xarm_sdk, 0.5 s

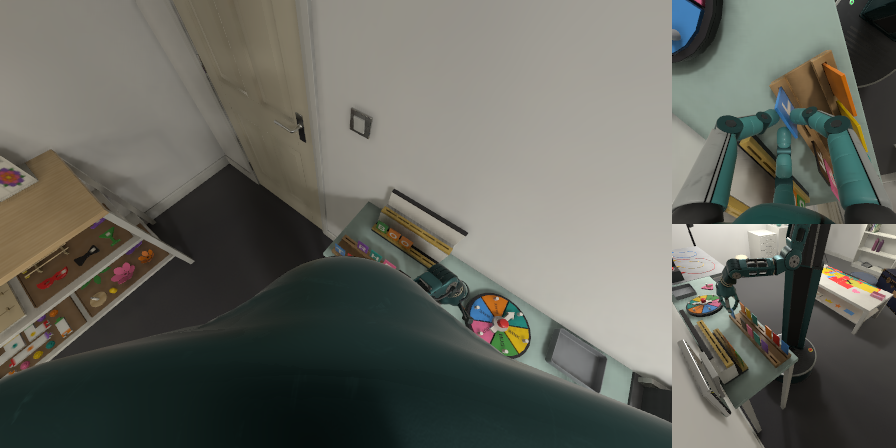R 275 -342 884, 5 -3 -100, 7 100 -3, 16, tips 0 -15 152, 15 8 153, -14 8 153. Base. Camera 94 6 1717, 46 4 -89, 9 -100 0
arm.set_servo_cartesian([274.6, -341.5, 884.3, -178.2, 2.8, 176.1])
arm.set_gripper_position(91)
arm.move_thumb(0.0, -15.3, 152.4)
arm.move_index(14.6, 8.5, 152.5)
arm.move_middle(-14.2, 8.2, 152.7)
base.move(0.0, 0.0, 0.0)

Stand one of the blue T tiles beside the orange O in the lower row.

arm.set_gripper_position(5)
arm.move_thumb(0.0, -10.1, 152.5)
arm.move_index(10.7, 6.7, 152.9)
arm.move_middle(-5.3, 2.9, 152.9)
